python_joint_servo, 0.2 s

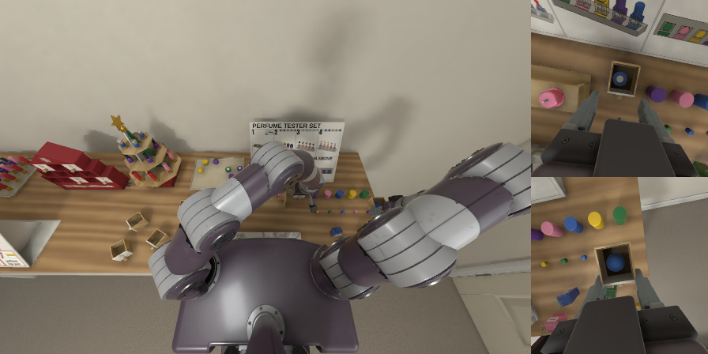R joints 60 8 47 101 39 21 -97, 275 -462 119, 26 0 -97, 1 -100 0, 52. L joints -52 43 25 80 -27 26 76, 388 -164 66, 25 0 -97, -1 -100 0, 72. Torso joints 724. Base. Head 0 57. Camera 11 -3 787, 54 0 -84, 0 -100 0
right.servo_j([1.047, 0.132, 0.821, 1.765, 0.678, 0.365, -1.686])
right.gripper.move(0.052)
left.servo_j([-0.914, 0.749, 0.430, 1.392, -0.471, 0.456, 1.320])
left.gripper.move(0.072)
torso.move(0.724)
base.move(0.000, 0.000, 0.000)
head.move(-0.001, 0.994)

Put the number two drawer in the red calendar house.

right.gripper.move(0.042)
left.servo_j([-0.910, 0.778, 0.430, 1.369, -0.476, 0.450, 1.323])
